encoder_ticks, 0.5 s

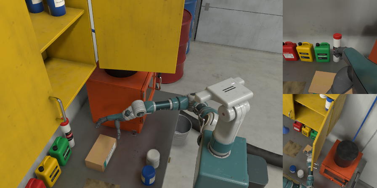R joints 26 60 -33 108 -125 37 -122, 583 -202 246, 23 60 -77, 97 -20 13, 96, tips 15 -22 117, 21 116 118, 4 116 119, -13 117 116, -28 114 95. Torso joints 890. Camera 188 576 1320, 19 -71 -68, -96 -27 1
2338,2736,1677,3273,623,2472,664,96,15,-22,117,21,116,118,4,116,119,-13,117,116,-28,114,95,890

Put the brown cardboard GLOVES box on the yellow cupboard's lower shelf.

2463,2603,1538,2963,791,2467,319,96,15,-22,117,21,115,118,4,116,119,-13,118,115,-28,114,96,890
